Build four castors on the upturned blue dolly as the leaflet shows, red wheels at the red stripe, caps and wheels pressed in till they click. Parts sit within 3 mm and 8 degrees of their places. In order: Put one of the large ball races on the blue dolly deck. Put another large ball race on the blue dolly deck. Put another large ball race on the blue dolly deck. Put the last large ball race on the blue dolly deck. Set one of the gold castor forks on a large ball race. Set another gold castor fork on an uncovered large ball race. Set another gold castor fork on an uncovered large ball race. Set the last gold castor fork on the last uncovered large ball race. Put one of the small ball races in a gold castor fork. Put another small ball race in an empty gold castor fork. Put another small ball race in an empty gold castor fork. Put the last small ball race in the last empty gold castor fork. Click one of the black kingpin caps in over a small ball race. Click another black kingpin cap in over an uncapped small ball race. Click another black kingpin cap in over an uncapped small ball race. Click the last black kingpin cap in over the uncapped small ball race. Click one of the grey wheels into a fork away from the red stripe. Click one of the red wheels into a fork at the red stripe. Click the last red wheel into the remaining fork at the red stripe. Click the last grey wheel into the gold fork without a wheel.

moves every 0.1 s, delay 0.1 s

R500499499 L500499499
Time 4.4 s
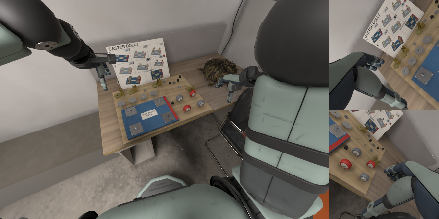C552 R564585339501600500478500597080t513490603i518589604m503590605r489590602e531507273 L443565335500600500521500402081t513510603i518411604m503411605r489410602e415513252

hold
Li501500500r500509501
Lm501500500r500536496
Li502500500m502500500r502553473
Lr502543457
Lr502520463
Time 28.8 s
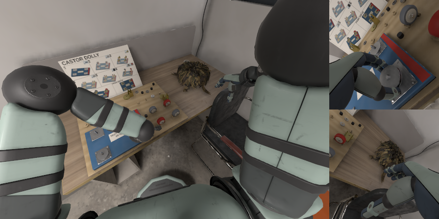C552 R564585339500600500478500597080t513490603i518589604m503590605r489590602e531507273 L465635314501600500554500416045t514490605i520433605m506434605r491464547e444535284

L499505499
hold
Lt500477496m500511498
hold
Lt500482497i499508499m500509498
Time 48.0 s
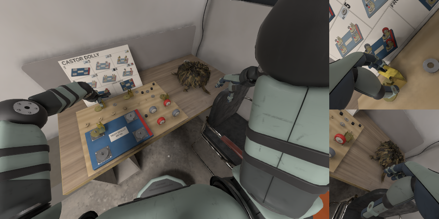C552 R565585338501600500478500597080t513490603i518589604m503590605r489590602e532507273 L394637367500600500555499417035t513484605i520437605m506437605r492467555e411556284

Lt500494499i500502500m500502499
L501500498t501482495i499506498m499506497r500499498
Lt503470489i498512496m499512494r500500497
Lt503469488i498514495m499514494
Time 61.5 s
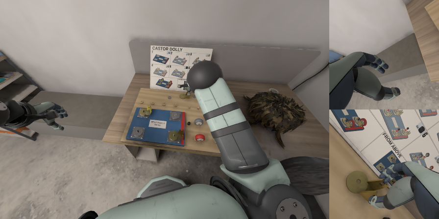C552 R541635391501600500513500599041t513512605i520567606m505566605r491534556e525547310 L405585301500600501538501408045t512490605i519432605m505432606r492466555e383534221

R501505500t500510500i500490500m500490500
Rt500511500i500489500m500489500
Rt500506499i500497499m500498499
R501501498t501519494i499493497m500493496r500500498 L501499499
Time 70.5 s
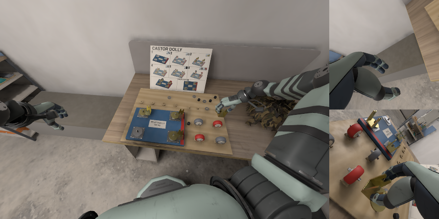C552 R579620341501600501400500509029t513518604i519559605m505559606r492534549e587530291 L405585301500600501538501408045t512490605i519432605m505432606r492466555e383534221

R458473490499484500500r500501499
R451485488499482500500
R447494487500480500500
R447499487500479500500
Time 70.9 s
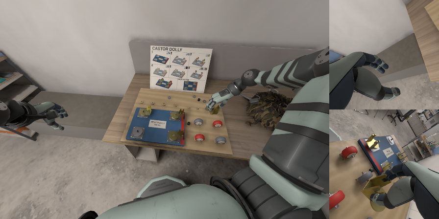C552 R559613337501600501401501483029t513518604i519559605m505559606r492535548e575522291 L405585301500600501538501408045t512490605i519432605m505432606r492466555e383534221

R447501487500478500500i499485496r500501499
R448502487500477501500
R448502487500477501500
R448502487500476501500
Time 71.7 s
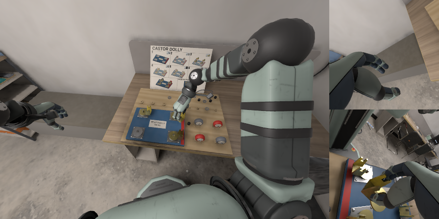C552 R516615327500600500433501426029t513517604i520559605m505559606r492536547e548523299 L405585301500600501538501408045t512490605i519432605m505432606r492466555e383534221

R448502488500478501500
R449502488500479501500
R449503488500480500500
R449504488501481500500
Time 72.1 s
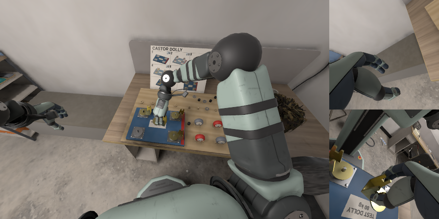C552 R493616322500600500460500408029t513517604i520559605m505559606r492536547e533528301 L405585301500600501538501408045t512490605i519432605m505432606r492466555e383534221

R452505488501484501500
R458506489500487501500
R469508492500490501500
R481509495500494501500
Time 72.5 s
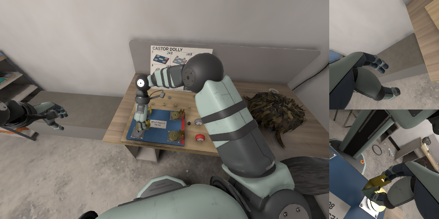C552 R473619318500600501482500402029t513517604i520559605m505559606r492536547e521538304 L405585301500600501538501408045t512490605i519432605m505432606r492466555e384534221

R492506497500497501500
hold
R501499499
hold
R501500499
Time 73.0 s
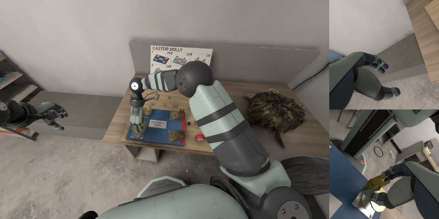C552 R469621317499600500487500401029t513517604i520559605m505559606r492536547e517543304 L405585301500600501538501408045t512490605i519432605m505432606r492466555e383534221

R502503498500500501500
R504506497500500503500
R503509498
R502510499
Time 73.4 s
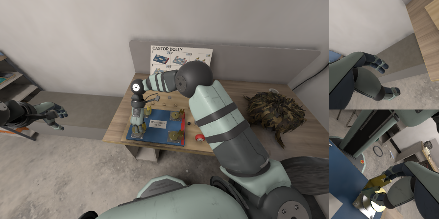C552 R470624316497600500487500401029t513517604i520559605m505559606r492536547e517543304 L405585301500600501538501408045t512490605i519432605m505432606r492466555e384534221

R501511499
R500510499
R500510499
R500508499
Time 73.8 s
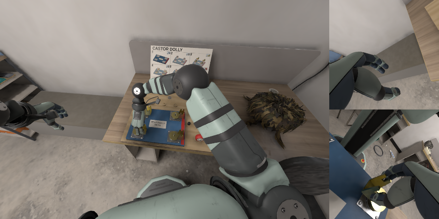C552 R469629316497600500486500401029t513517604i520559605m505559606r492536547e515546305 L405585301500600501538501408045t512490605i519432605m505432606r492466555e384534221

R500504499
hold
hold
R501500499t501518496i499492498m500491497
Rt500502500i500499500m500499500
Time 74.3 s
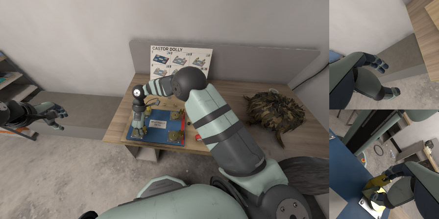C552 R469630316497600500487500401029t513517604i520559605m505559606r492536547e515547305 L405585301500600501538501408045t512490605i519432605m505432606r492466555e383534221

Rt500499500i500501500m500501500
hold
Rt500500499i500501500m500501500
Ri500501500m500501500
Rt500496500i500505500m500504500
R501498499t500493500i500507500m500507499r500499504
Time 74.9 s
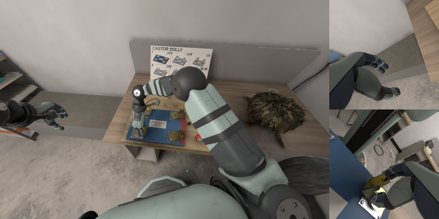C552 R469631316497600500487500401034t513515604i520562606m505562606r492536547e515547305 L405585301500600501538501408045t512490605i519432605m505432606r492466555e384534221

R502491499t500495500
R502482500t500499500i500502500r500499505
R501474499501500499500m500501500r500499505
R500470499501500498500
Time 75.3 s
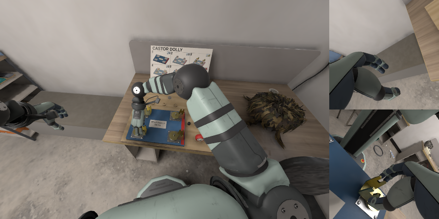C552 R469625317497600501487500401045t513510604i520568606m506568605r492534552e516545304 L405585301500600501538501408045t512490605i519432605m505432606r492466555e384534221

R501473499500500498500
R501481500r500500501
R501490500
hold
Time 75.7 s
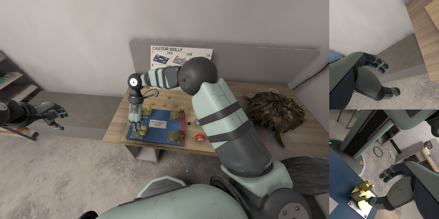C552 R469615317499600501486501401044t513511604i520567606m506568605r492534555e519540304 L405585301500600501538501408045t512490605i519432605m505432606r492466555e383534221

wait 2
Ri500501500m500499500
Rt499495501i498507501m499491498
Rt500488501i496514500m499476483
Rt500482500i495518499m499471467
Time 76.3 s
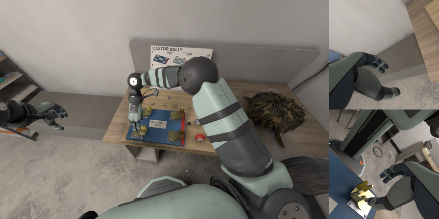C552 R469615317499600501486501401046t512508605i519572606m505562604r492534555e519540304 L405585301500600501538501408045t512490605i519432605m505432606r492466555e384534221

Rt501484498i495514498m500481467
Rt500490498i498508498m500493478
Ri498503499m501499490
Rm501499494
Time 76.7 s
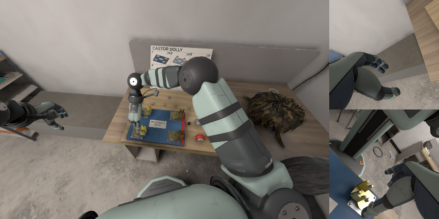C552 R469615317499600501486501401060t513490603i514589604m505537567r492534555e519540304 L405585301500600501538501408045t512490605i519432605m505432606r492466555e384534221

hold
R507500501500501500500t500503501i499497501
R516501505500503500500t500507501i499493501m500500499
R527502511500507500500t500509499i499490498
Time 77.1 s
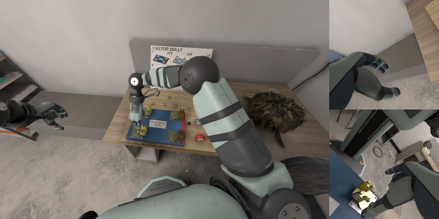C552 R471616317499600501485501401058t513491604i513588604m506537563r492534555e520540304 L405585301500600501538501408045t512490605i519432605m505432606r492466555e384534221

R538504516500511500500t500510494i500490493
R546505519500514500500t500511489i500491489
R550506520500517500500t500511488i500491489e531489504
R551506521500519500500t501510491i501491493
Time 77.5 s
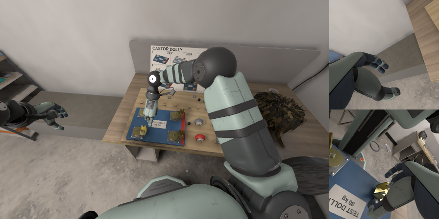C552 R490618326499600501465500406034t513507595i512571594m505537563r492534555e531534305 L405585301500600501538501408045t512490605i519432605m505432606r492466555e383534221

R551506522500521500500t500503498i500499500
R551506522500522500500t500507499i501493498m500500498r500500499
R551506522500522499500t500504499i500497499m499500500r500500501
R551505521500522499500i500499499m500500501
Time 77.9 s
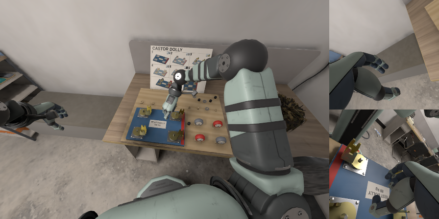C552 R509621334499600501440500420024t513513592i513565592m505537562r492534555e542533306 L405585301500600501538501408045t512490605i519432605m505432606r492466555e383534221

R550506521500523500500t500500499i500498500m500500501r500500501
R551506522501523500500t500505499i501492498m500500498r500500498
R551506522501523500500t500498500i500499500m500500499r500500499
R550506522500522500500t501499500m500500501
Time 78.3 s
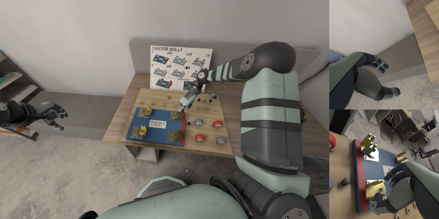C552 R533624345500600501414500449018t513517590i514560591m505537561r492534555e562535307 L405585301500600501538501408045t512490605i519432605m505432606r492466555e383534221

R550506522500521500500m500500501r500500501
R551507522500520499500t500499500
R550508522500519499500
R547511520500517500500
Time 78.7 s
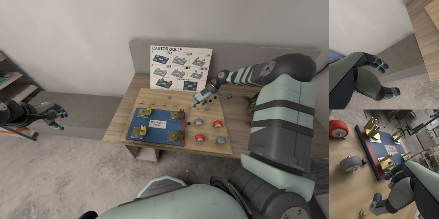C552 R553627354500600500404500473022t514515590i513563592m505537562r492534555e573540306 L405585301500600501538501408045t512490605i519432605m505432606r492466555e383534221

R542515518501515500500
R533518514501512500500
R519518508501508500500
R508513503
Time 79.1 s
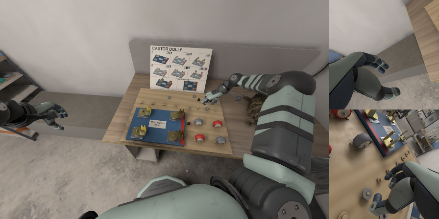C552 R569634361500600501400500494022t513515590i513563592m505537562r492534556e585551306 L405585301500600501538501408045t512490605i519432605m505432606r492466555e383534221

R501505500500501499500
R499500499
hold
hold
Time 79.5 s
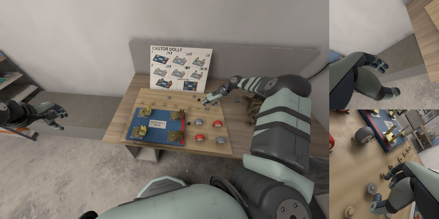C552 R570636362501600500400501496022t513515590i513563592m505537562r492534556e586554306 L405585301500600501538501408045t512490605i519432605m505432606r492466555e383534221

hold
hold
R499499499
R498499499
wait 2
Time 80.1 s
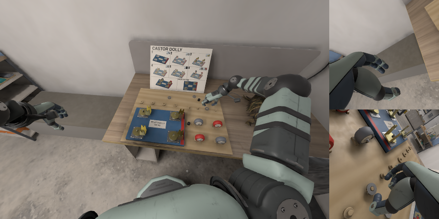C552 R570636362501600501400501496022t513515590i513563592m505537562r492534556e585554306 L405585301500600501538501408045t512490605i519432605m505432606r492466555e383534221

hold
R500505498i500499500
R500512498501500501500t500503500i500497499m500500499r500500499
R500515499t500501500i500499500m500499500r499500500
R500515499i500499500m500499500r499500500
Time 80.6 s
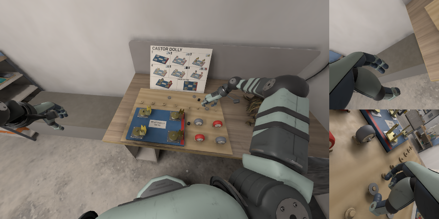C552 R570640361500600501400500496020t513516590i514562591m505537562r492534555e586557307 L405585301500600501538501408045t512490605i519432605m505432606r492466555e383534221

R500513499t500503499i500497499m500500499r500500499
R500510499t500502500i500497500m500501500r501500500
R500505499t501504500i501496500
Rt501504501i501496501m500500501r500500501
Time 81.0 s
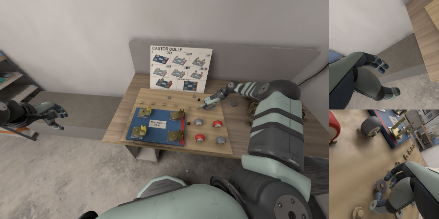C552 R570645362500600501400500495017t513518590i514559591m505537561r492534555e585560308 L405585301500600501538501408045t512490605i519432605m505432606r492466555e383534221

Ri501496500
Rt500503500i500495500
Rt500499499i500499499
Rt500502499i500497499m500500498r500500498
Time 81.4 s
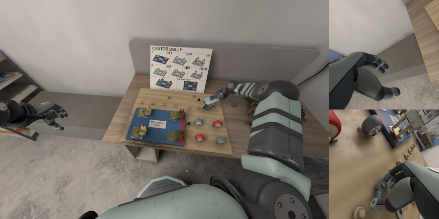C552 R570645362500600501400500496012t514521591i515556592m505537562r492534556e586560308 L405585301500600501538501408045t512490605i519432605m505432606r492466555e383534221

R500500499t500504498i501495497m500500497
Rr500500497
Rt501505498i501494498m500500497
R500498499r500500498
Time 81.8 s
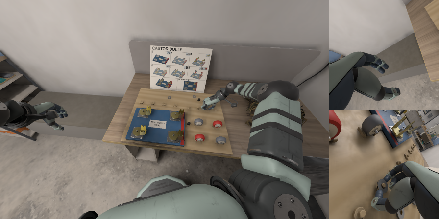C552 R570645362500600501400500496011t514522590i515555591m505537560r492534553e585560308 L405585301500600501538501408045t512490605i519432605m505432606r492466555e383534221

R500495499m500500497r500500498
R499492498t500504499r500500498
R498487497
R494483495500498500500t499504499m500500498r500500498
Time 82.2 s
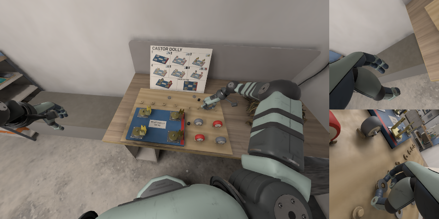C552 R569643361500600501400500496011t515523590i515555591m505537556r492534551e585558307 L405585301500600501538501408045t512490605i519432605m505432606r492466555e383534221

R484483486500494500500
R474483476500489500500
R466483469500485499500m500501498r500501498
R462484467500482499500
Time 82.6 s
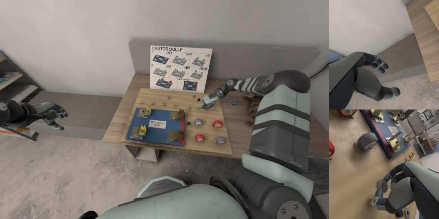C552 R563637356500600501401500487011t514523590i515555591m505537555r492534549e581549307 L405585301500600501538501408045t512490605i519432605m505432606r492466555e383534221

R461485466500480500500e470472498
R461486465499479500500
R461486465499478500500r500501499
R461486465499477500500
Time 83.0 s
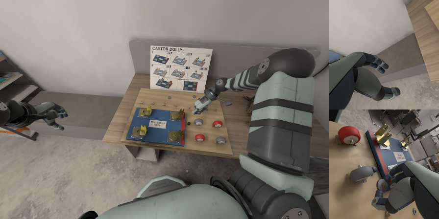C552 R547631342500600502409501459011t514522590i515555591m505538553r492535547e567536306 L405585301500600501538501408045t512490605i519432605m505432606r492466555e383534221

R461486466500477500500
R461486466500478500500
R461487465499479500500
R462489465499480500500
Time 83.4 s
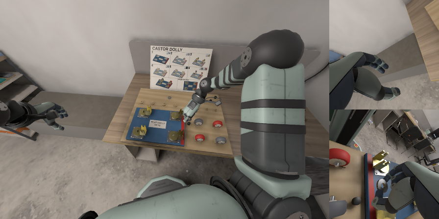C552 R529625328500600502428501431011t514522590i515555591m505538553r492536547e550527302 L405585301500600501538501408045t512490605i519432605m505432606r492466555e383534221

R465494468500483501500
R469500472500486501500
R479507481500490500500
R489512489499494500500
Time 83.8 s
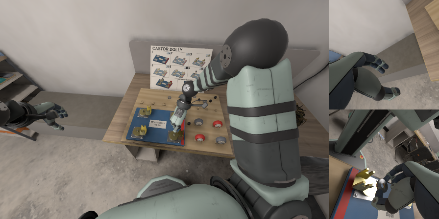C552 R514623314500600501448501415011t514522590i515555591m505538553r492536547e535522297 L405585301500600501538501408045t512490605i519432605m505432606r492466555e383534221

R497509495
hold
hold
hold
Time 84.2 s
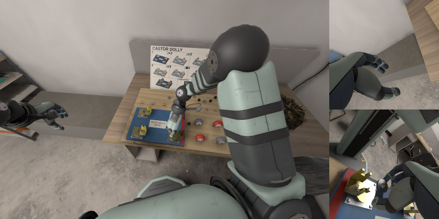C552 R511626311500600500453500412011t514522590i515555591m505538553r492536547e531524297 L405585301500600501538501408045t512490605i519432605m505432606r492466555e383534221

hold
hold
R502500500
R502500500
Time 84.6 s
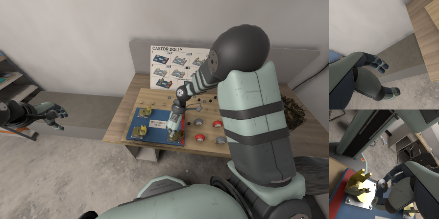C552 R511626312500600501452500412011t514522590i515555591m505538553r492536547e531524297 L405585301500600501538501408045t512490605i519432605m505432606r492466555e383534221

R502500500
hold
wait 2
R500505499501500500500
R500511499
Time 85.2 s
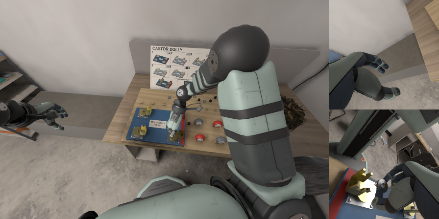C552 R511626312500600501452501412011t514522590i515555591m505538553r492536547e531525298 L405585301500600501538501408045t512490605i519432605m505432606r492466555e383534221

R500514499
R500515500
R501515499
R501515499
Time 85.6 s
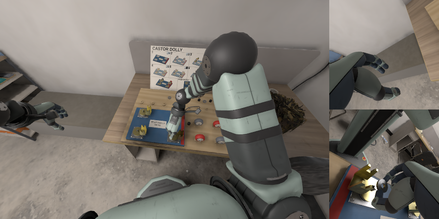C552 R510633312500600501452501412011t514522590i515555591m505538553r492536547e529529300 L405585301500600501538501408045t512490605i519432605m505432606r492466555e383534221

R501513499
R501511499
R501507499
R501502499
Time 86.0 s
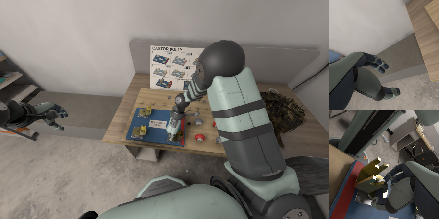C552 R511638312500600501452501412011t514522590i515555591m505538553r492536547e528532302 L405585301500600501538501408045t512490605i519432605m505432606r492466555e383534221

hold
hold
R501500499500501501500t500503499i501495499
Rt500501500i500498500
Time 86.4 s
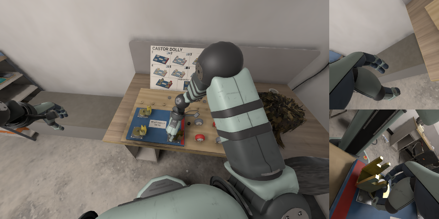C552 R511638312500600501452501412011t514522590i515555591m505538553r492536547e528532303 L405585301500600501538501408045t512490605i519432605m505432606r492466555e383534221

Rt500499500i500501500
hold
Ri500501500
Rt500499500i500501500
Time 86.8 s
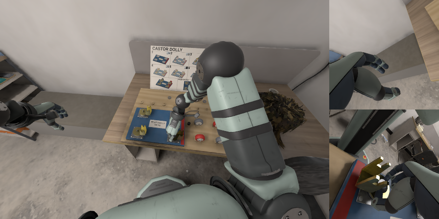C552 R511638312499600501452501412013t514521591i515557592m505538553r492536547e528532303 L405585301500600501538501408045t512490605i519432605m505432606r492466555e383534221

Rt499496501i499503500
R501498500t499495501i499505500
R501490500t499496500
R502479501t500499499m500499502r500499502
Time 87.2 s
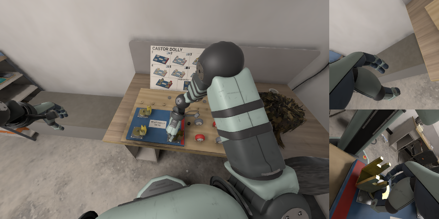C552 R511638312499600501452501412019t513517592i514560592m505538553r492536547e529531302 L405585301500600501538501408045t512490605i519432605m505432606r492466555e383534221

R506468504500504500500m500500505r500499504
R512462511500511500500t500499500i500501500m500500505r500498505
R522469522500520500500t500498500i500502500m500500505r500499505
R531481533500527500500m500499504r500500505
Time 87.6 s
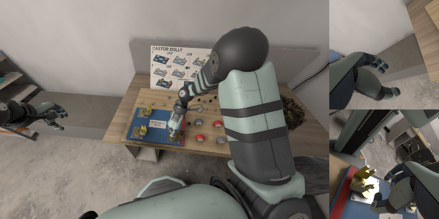C552 R513626314499600502445501416020t513517591i514562592m505537557r492534550e535524298 L405585301500600501538501408045t512490605i519432605m505432606r492466555e383534221

R535494538499532500500m500499504
R535502539499536500500r500500502
R534507537500538500500
R533508535501537500500
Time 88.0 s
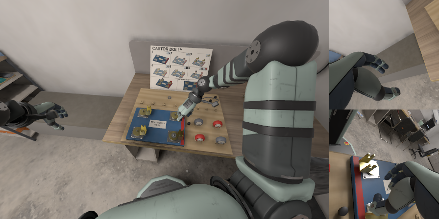C552 R526622330500600501413500450022t513515591i514564592m505536562r492534555e553524300 L405585301500600501538501408045t512490605i519432605m505432606r492466555e383534221

R532508534501537500500
R531508535500538500500
R531508535500538500500
R531508534501538500500
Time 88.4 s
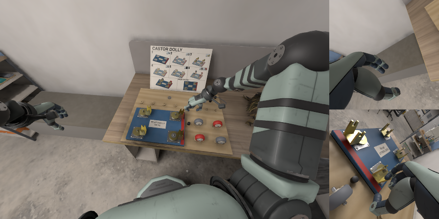C552 R540625345500600500400500504022t513515591i514564592m505536562r492534555e567528301 L405585301500600501538501408045t512490605i519432605m505432606r492466555e383534221

R531508535501538500500
R532508535500537500500
R533508537500536500500
R534510538501535499500
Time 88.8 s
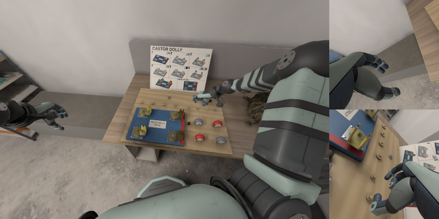C552 R554629361500600500418500557022t513515591i514564592m505536562r492534555e574532301 L405585301500600501538501408045t512490605i519432605m505432606r492466555e383534221

R532511536501531499500
R528512531500526500500
R520512522500518500500
R512511513501511499500
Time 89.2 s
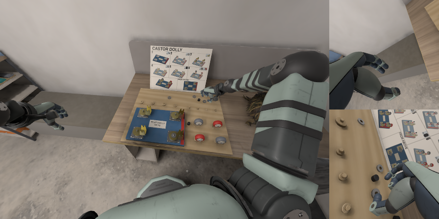C552 R568634376500600500453500588022t513515591i514564592m505536562r492534555e576538304 L405585301500600501538501408045t512490605i519432605m505432606r492466555e383534221

R505507505501505499500
hold
hold
hold
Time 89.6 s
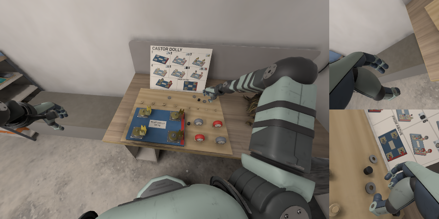C552 R571637380500600501462499593022t513515591i514564592m505536562r492534555e576542306 L405585301500600501538501408045t512490605i519432605m505432606r492466555e383534221

hold
hold
R499498499
hold
R499499499
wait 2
